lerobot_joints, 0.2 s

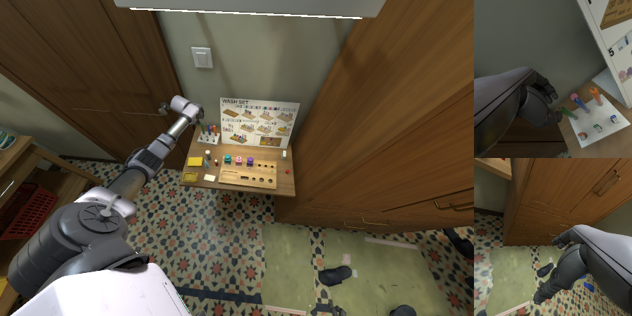R joints -41 21 129 5 -50 17, 270 -330 83, 0 0 -100, 100 0 0, 96, tips 15 -12 123, 26 105 124, 5 106 125, -16 106 122, -40 102 103. L joints 22 43 62 29 -55 18, 523 679 154, 0 0 -100, -84 -55 0, 25, tips 15 -27 124, 22 -67 125, 5 -67 126, -11 -40 66, -27 -38 59. Torso joints 539. Base. Head 45 60. Camera 207 47 856, 35 36 -87, 71 -70 0
{"right_j1.pos": -41.2, "right_j2.pos": 20.9, "right_j3.pos": 128.7, "right_j4.pos": 5.5, "right_j5.pos": -49.8, "right_j6.pos": 17.0, "right_grip.pos": 100, "right_thumb_x.pos": 15.0, "right_thumb_y.pos": -12.1, "right_thumb_z.pos": 123.1, "right_index_x.pos": 25.9, "right_index_y.pos": 105.5, "right_index_z.pos": 124.4, "right_middle_x.pos": 5.0, "right_middle_y.pos": 106.4, "right_middle_z.pos": 125.3, "right_ring_x.pos": -16.1, "right_ring_y.pos": 106.2, "right_ring_z.pos": 121.7, "right_little_x.pos": -39.7, "right_little_y.pos": 102.0, "right_little_z.pos": 103.2, "left_j1.pos": 21.5, "left_j2.pos": 43.2, "left_j3.pos": 62.0, "left_j4.pos": 28.9, "left_j5.pos": -54.6, "left_j6.pos": 18.1, "left_grip.pos": 26, "left_thumb_x.pos": 14.7, "left_thumb_y.pos": -27.0, "left_thumb_z.pos": 124.0, "left_index_x.pos": 22.3, "left_index_y.pos": -67.4, "left_index_z.pos": 125.1, "left_middle_x.pos": 5.0, "left_middle_y.pos": -67.1, "left_middle_z.pos": 125.8, "left_ring_x.pos": -11.3, "left_ring_y.pos": -40.0, "left_ring_z.pos": 65.9, "left_little_x.pos": -27.0, "left_little_y.pos": -37.6, "left_little_z.pos": 59.4, "t1.pos": 539.1, "forward.pos": 0.0, "left.pos": 0.0, "turn_left.pos": 0.0, "pan.pos": 45.3, "tilt.pos": 59.9}

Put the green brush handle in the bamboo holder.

{"right_j1.pos": -41.3, "right_j2.pos": 21.0, "right_j3.pos": 128.7, "right_j4.pos": 5.5, "right_j5.pos": -49.8, "right_j6.pos": 17.1, "right_grip.pos": 100, "right_thumb_x.pos": 15.0, "right_thumb_y.pos": -12.0, "right_thumb_z.pos": 123.1, "right_index_x.pos": 25.9, "right_index_y.pos": 105.4, "right_index_z.pos": 124.4, "right_middle_x.pos": 5.0, "right_middle_y.pos": 106.3, "right_middle_z.pos": 125.3, "right_ring_x.pos": -16.1, "right_ring_y.pos": 106.2, "right_ring_z.pos": 121.8, "right_little_x.pos": -39.7, "right_little_y.pos": 102.0, "right_little_z.pos": 103.2, "left_j1.pos": 22.0, "left_j2.pos": 42.2, "left_j3.pos": 59.7, "left_j4.pos": 28.4, "left_j5.pos": -52.8, "left_j6.pos": 17.1, "left_grip.pos": 27, "left_thumb_x.pos": 14.6, "left_thumb_y.pos": -26.7, "left_thumb_z.pos": 124.0, "left_index_x.pos": 22.2, "left_index_y.pos": -67.6, "left_index_z.pos": 124.9, "left_middle_x.pos": 5.0, "left_middle_y.pos": -67.6, "left_middle_z.pos": 125.5, "left_ring_x.pos": -11.3, "left_ring_y.pos": -40.0, "left_ring_z.pos": 65.1, "left_little_x.pos": -27.3, "left_little_y.pos": -37.7, "left_little_z.pos": 59.3, "t1.pos": 539.0, "forward.pos": 0.1, "left.pos": -0.2, "turn_left.pos": 0.0, "pan.pos": 45.3, "tilt.pos": 59.9}
